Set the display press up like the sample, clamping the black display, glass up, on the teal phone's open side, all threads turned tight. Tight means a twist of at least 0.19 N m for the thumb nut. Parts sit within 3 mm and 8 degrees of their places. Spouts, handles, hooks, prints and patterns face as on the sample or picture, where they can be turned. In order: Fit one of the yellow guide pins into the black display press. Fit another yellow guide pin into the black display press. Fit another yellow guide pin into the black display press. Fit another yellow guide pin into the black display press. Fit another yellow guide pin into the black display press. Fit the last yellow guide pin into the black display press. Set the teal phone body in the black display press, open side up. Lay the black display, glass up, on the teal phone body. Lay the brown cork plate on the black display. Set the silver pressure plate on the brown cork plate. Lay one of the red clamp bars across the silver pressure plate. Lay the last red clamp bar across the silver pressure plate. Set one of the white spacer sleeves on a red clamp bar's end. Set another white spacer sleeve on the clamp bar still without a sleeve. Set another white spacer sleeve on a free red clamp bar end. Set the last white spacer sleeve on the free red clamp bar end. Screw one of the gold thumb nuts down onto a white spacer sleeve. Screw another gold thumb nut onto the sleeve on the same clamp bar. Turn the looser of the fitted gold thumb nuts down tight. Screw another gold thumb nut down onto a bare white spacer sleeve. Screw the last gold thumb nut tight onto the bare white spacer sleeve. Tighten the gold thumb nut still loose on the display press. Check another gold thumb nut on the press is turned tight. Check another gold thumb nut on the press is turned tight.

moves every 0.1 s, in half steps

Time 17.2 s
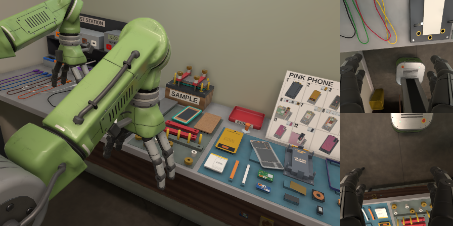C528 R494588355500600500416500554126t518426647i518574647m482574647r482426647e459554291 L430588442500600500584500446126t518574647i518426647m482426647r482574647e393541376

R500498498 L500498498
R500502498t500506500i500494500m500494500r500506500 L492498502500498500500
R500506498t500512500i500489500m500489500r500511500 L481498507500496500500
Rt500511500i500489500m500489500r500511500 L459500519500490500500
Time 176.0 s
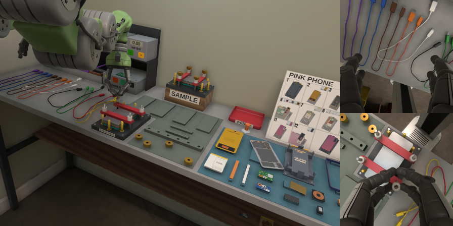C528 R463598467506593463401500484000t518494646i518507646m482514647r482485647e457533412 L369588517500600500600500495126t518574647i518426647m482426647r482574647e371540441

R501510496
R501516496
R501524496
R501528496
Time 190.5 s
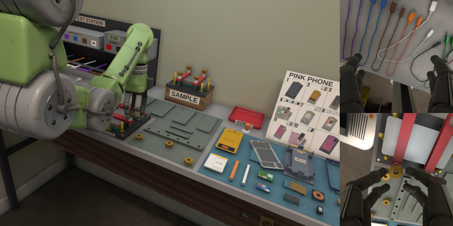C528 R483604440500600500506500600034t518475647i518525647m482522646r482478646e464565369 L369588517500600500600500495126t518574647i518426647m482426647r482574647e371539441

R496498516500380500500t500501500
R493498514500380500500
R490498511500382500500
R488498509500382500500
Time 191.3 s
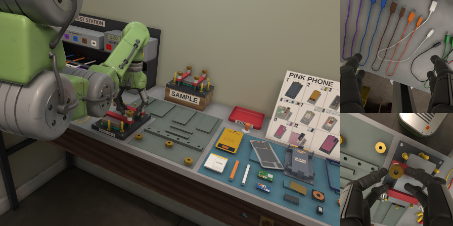C528 R478604445500600500400500491033t518476647i518524647m482524646r482476646e462557371 L369588517500600500600500495126t518574647i518426647m482426647r482574647e371539441

R483498490500380500500
R484500487500380500500
R488500485500382500500
R491498482500382500500
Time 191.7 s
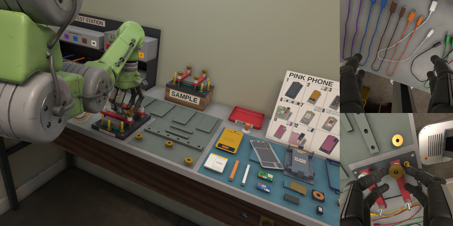C528 R475604443500600500442500418033t518476647i518524647m482524646r482476646e461554368 L369588517500600500600500495126t518574647i518426647m482426647r482574647e371539441

R495498481500382500500
R497498480500380500500e498496482
R503500479500380500500e498510484 Le500500502
R505500478500380502500e500514485 Le500498502
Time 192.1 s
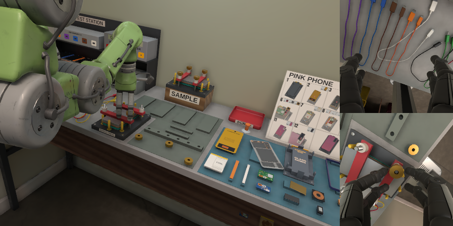C528 R474604439500600500524500403033t518476647i518524647m482524646r482476646e460553364 L369588517500600500600500495126t518574647i518426647m482426647r482574647e371539441

R510498481500382500500e501506489
R512498483500380500500e502500491
R515498488500380500500e505500495
R518500489500380500500e504500499
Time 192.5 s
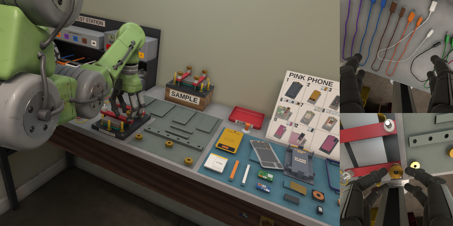C528 R476604436500600500589500455033t518476647i518524647m482524646r482476646e460553362 L369588517500600500600500495126t518574647i518426647m482426647r482574647e371539441

R519500493500382500500e505498503
R518498498500388500500e505494503
R510498499500428500500
R505500497500472500500
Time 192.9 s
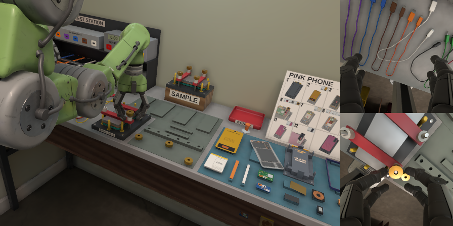C528 R480603436500600500597500526033t518476647i518524647m482524646r482476646e461553362 L369588517500600500600500495126t518574647i518426647m482426647r482574647e371538441

hold
hold
R500498498500504500500t500503500i500496499m500498500r500502500
R500498498500508500500t500505500i500494499m500496500r500504500
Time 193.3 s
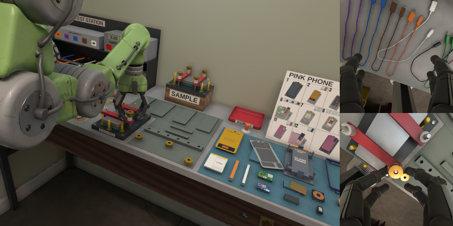C528 R480604436500600500596500527032t518476647i518524647m482524646r482477646e461553362 L369588517500600500600500495126t518574647i518426647m482426647r482574647e371538441

R500498498500510500500i500494500
R497500497502518500500t500505500i500495500m500496500r500504500
R491500496502552500500t501500500i500501500m500496500r500504500
R485500498500592500500i500501500m500496501r500504501
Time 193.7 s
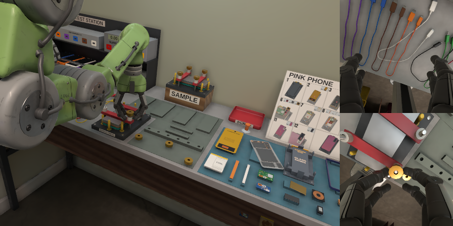C528 R479604436500600501600500508025t518480647i518520647m482519646r482481646e461554361 L369588517500600500600500495126t518574647i518426647m482426647r482574647e371538441

R484500500500612500500t500505498i500493498m500496499r500504499
R484500504500616500500t500512496i500483494m500488495r500512495
R485498508500616502500t500518493i500475490m500481490r500520490
R488498511500616502500i500476490m500482492
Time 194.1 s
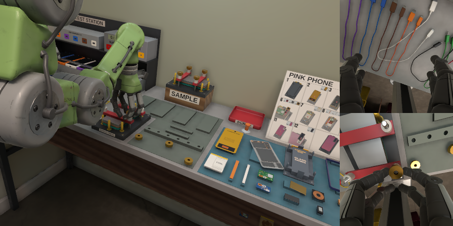C528 R475604437500600500574500433020t518482646i518518646m482508642r482493642e460558363 L369588517500600500600500495126t518574647i518426647m482426647r482574647e371538441

R491498513500616500500t500517493i500476490r500511495
R493498514500616500500m500491496
R498498515500616500500m500491496
R502498516500616500500
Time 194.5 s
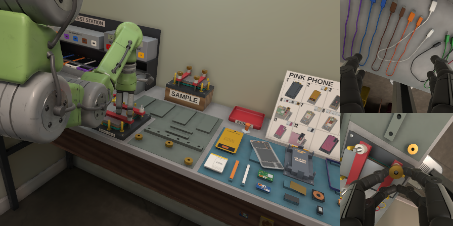C528 R474604440500600500499500400020t518482646i518518646m482506642r482494642e461562367 L369588517500600500600500495126t518574647i518426647m482426647r482574647e371538441

R506498515500616500500
R510498514502616500500e505506519
R513498511502616500500e506500515
R515498509500616500500e505498513
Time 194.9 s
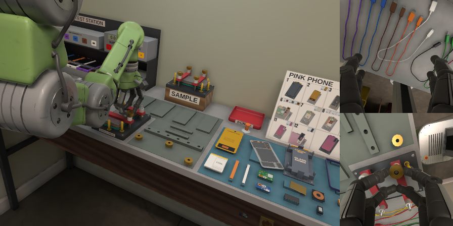C528 R475604444500600500425500433020t518483646i518518646m482506642r482494642e462564371 L369588517500600500600500495126t518574647i518426647m482426647r482574647e371538441

R516498506500616500500e507500513
R517498502500616500500e507502511 Le500498502
R518498498500616500500e507500504
R519498495500618500500e507502502 Le500496502
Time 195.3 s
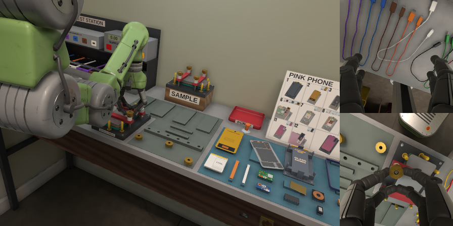C528 R479604445500600500401500511020t518483646i518518646m482506642r482494642e463564373 L369588517500600500600500495126t518574647i518426647m482426647r482574647e371538441

R516498492500616500500e506500499
R515498488500616500500e505500495
R513498484500616500500e502498491 Le501506504
R510498483500616500500e501498487
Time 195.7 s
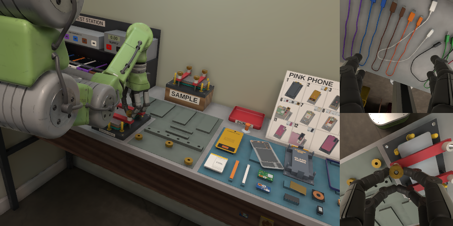C528 R482604443500600500442500581020t518483646i518518646m482506642r482494642e464564371 L369588517500600500600500495126t518574647i518426647m482426647r482574647e371538441

R508498482500616500500e501500487
R503498481500616500500e499502488
R499498480500618500500e497502488
R495498481500616500500e497502486
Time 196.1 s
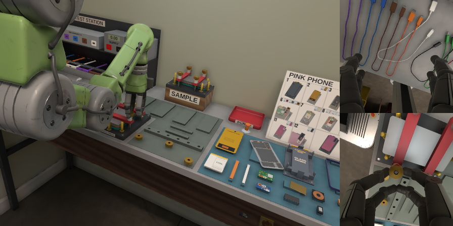C528 R483604439500600500521500598020t518482646i518518646m482506642r482494642e463564368 L369588517500600500600500495126t518574647i518426647m482426647r482574647e371539441

R493498481500616500500e495508487
R490498484500616500500
R486498487500616500500
R485498489500608500500
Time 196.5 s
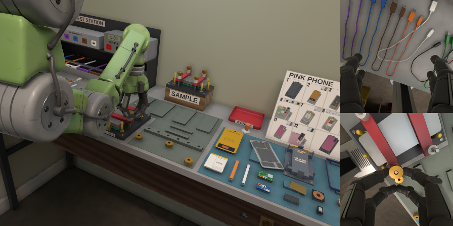C528 R481604436500600500587500550020t518482646i518518646m482506642r482494642e462567366 L369588517500600500600500495126t518574647i518426647m482426647r482574647e371539441

R492498494500570502500i499476490
R497498497500528502500t500516494i499475490
Ri499476490
Ri499476489
Rt500513495i499481493m500493497r500507497
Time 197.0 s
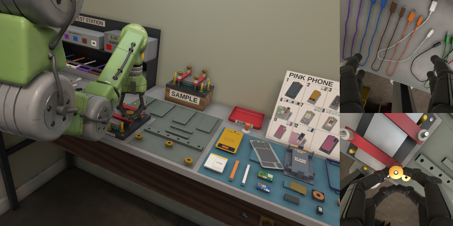C528 R479604436500600500598500521020t518482647i518518646m482506642r482494642e462569366 L369588517500600500600500495126t518574647i518426647m482426647r482574647e371539441

R501498498500496500500t500504498i500493498m500498499r500502499
R501498498500492500500t500499500i500501500m500501500r500499500
R501498498500490500500t500499500i500501500m500501500r500499500
R501498498502484500500t500499500i500502500m500502500r500498500
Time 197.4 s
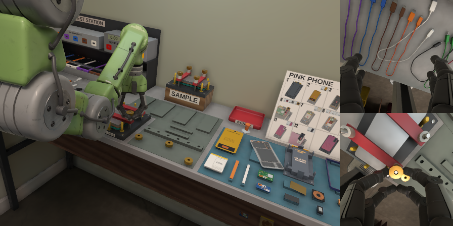C528 R480604436500600500597500526024t518480647i518520647m482507642r482493642e462568366 L369588517500600500600500495126t518574647i518426647m482426647r482574647e371539441

R508500500502448500500t500498500i500502500m500502500r500498500
R514500505500408500500t500495499i500505499m500508501r500492501
R515498509500388500500t500495500m500512503r500489503
R513498511500384500500t500497500i500503500m500512504r500488504
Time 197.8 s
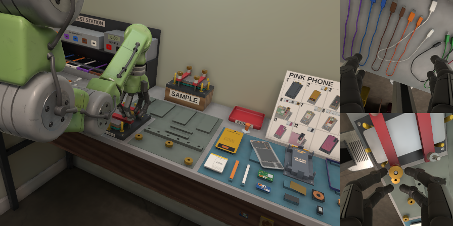C528 R482604438500600500561500579033t518475646i518524646m482516644r482484644e463566367 L369588517500600500600500495126t518574647i518426647m482426647r482574647e371539441

R509500512500384500500t500500501m500509503r500491503
R505498513502384500500t500501500m500506502r500494502e502474510 Le500502502
R501498514502384500500r500496501
R498498515500384500500
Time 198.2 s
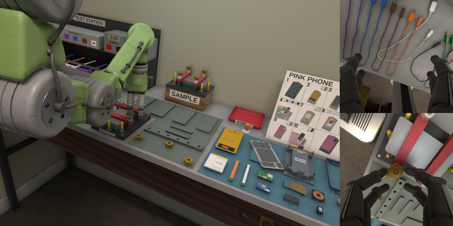C528 R483604441500600500482500598033t518476647i518525647m482523646r482477646e463561369 L369588517500600500600500495126t518574647i518426647m482426647r482574647e371539441

R495500514500384500500
R493498512502386500500m500501500
R488500509502386500500
R485498508500384500500
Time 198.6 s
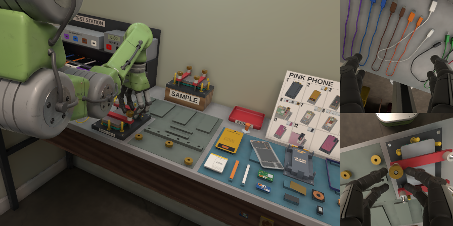C528 R481604444500600500415500553033t518476647i518525647m482524646r482476647e463558370 L369588517500600500600500495126t518574647i518426647m482426647r482574647e371539441

R484498504500384500500
R484498502500384500500
R483498496500384500500
R482498492500384500500
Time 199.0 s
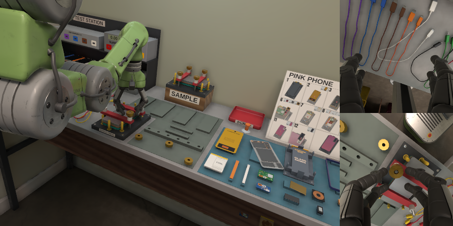C528 R477604445500600500404500472033t518476647i518525647m482524646r482476647e462554370 L369588517500600500600500495126t518574647i518426647m482426647r482574647e371539441

R483500490500384500500
R486500487500384500500
R490498484502384500500
R491498480500384502500e496502484
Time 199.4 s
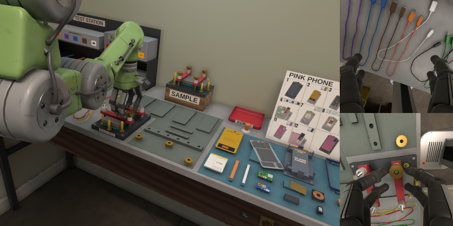C528 R474604442500600500457500410033t518476647i518525647m482524646r482476647e460551367 L369588517500600500600500495126t518574647i518426647m482426647r482574647e371539441

R495498479500384500500e497508486
R499500480500384500500e499510488
R503498481500384500500e499504488
R507500480500384500500e501504489
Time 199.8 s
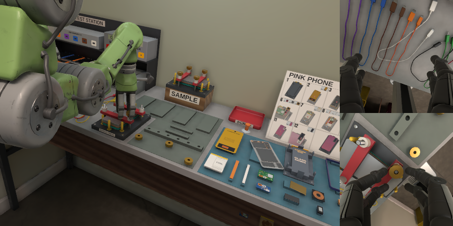C528 R474604439500600500537500407033t518476647i518525647m482524646r482476647e460553364 L369588517500600500600500495126t518574647i518426647m482426647r482574647e371539441

R510498483500384500500e501504489
R513500484500384500500e502506493
R515500488500384500500e503506497
R516500490500384500500e504500499
